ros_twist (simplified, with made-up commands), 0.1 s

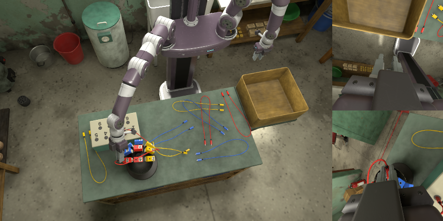R 664 -547 248, 59 -12 -80, -69 -59 -42, 11. L 210 370 254, 0 0 -100, -1 -100 0, 26. Base. Camera 971 -378 1446, -40 9 -91, 21 98 1

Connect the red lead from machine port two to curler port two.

right_twist: {linear: {x: 0.007, y: 0.006, z: -0.012}, angular: {x: 0.00, y: 0.00, z: 0.00}}
right_gripper: {position: 0.000}
left_twist: {linear: {x: 0.000, y: 0.000, z: 0.000}, angular: {x: 0.00, y: 0.00, z: 0.00}}
left_gripper: {position: 0.026}
cmd_vel: {linear: {x: 0.000, y: 0.000}, angular: {z: 0.00}}
